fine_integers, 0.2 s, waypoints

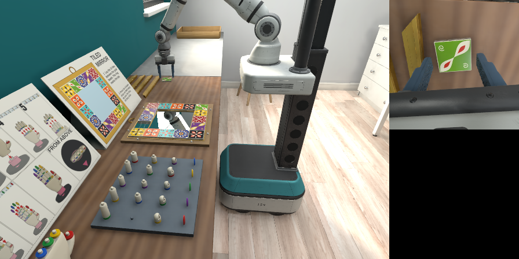R 598 -117 32, 0 0 -100, -99 -13 0, 66. Base. Camera 262 1230 502, 11 -84 -53, -99 -11 -3
59819,-11735,3216,23618,-20700,-87,6594,0,0,0

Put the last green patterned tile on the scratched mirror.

59835,-11734,1888,23620,-20701,-84,6593,-9,0,-1
